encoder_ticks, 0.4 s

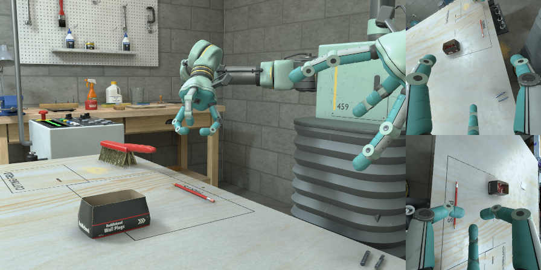R joints 87 57 -77 125 -124 71 -109, 513 -148 142, 49 48 -73, 86 -41 31, 30, tips 0 -26 134, 19 11 132, -18 11 132. L joints 74 59 -46 89 -95 101 -163, 535 271 215, 20 -73 -65, -96 -28 1, 142, tips 0 82 147, 71 -41 147, -71 -41 147. Torso joints 311. Camera 1007 622 265, -56 -82 -14, -83 56 0
3037,2692,1168,3470,637,2853,811,30,0,-26,134,19,11,132,-18,11,132,2892,2715,1521,3057,963,3197,195,142,0,82,147,71,-41,147,-71,-41,147,311

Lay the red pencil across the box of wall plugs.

2989,2682,1115,3489,547,2794,724,30,0,-23,133,20,12,133,-20,11,133,2892,2715,1521,3057,963,3197,195,142,0,82,147,71,-41,147,-71,-41,147,311
